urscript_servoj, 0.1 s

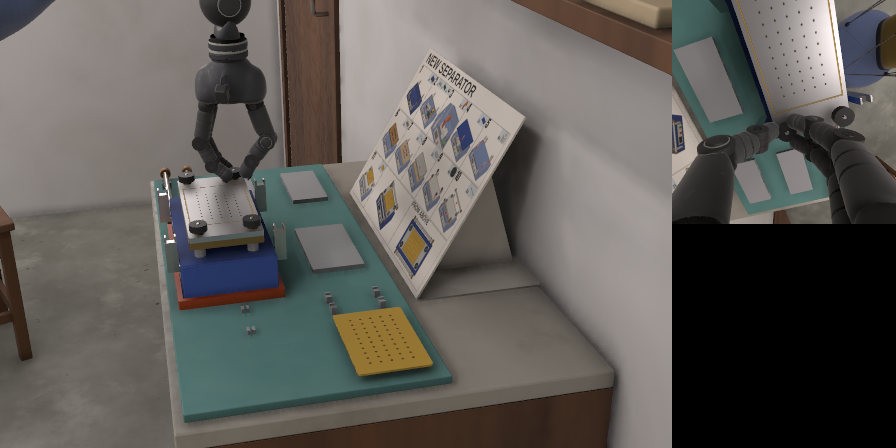R joints 125 9 -109 105 -68 30 23, 655 119 132, -1 0 -100, -95 30 1, 10, tips 0 -17 176, 15 13 177, -15 19 178. Torso joints 526. Base. Camera 577 -1286 650, 15 90 -41, 98 -18 -2
servoj([2.1732, 0.1590, -1.8990, 1.8371, -1.1953, 0.5170, 0.4076])
rq_move(238)
set_thumb([0.000, -0.017, 0.176])
set_index([0.015, 0.013, 0.177])
set_middle([-0.015, 0.019, 0.178])
set_torso([0.526])
set_base([0.000, 0.000, 0.0000])

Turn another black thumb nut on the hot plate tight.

servoj([2.1709, 0.1545, -1.8954, 1.8320, -1.2011, 0.5199, 0.4359])
rq_move(255)
set_thumb([0.000, -0.002, 0.169])
set_index([0.015, 0.003, 0.173])
set_middle([-0.015, 0.005, 0.173])
set_base([0.000, 0.000, 0.0003])
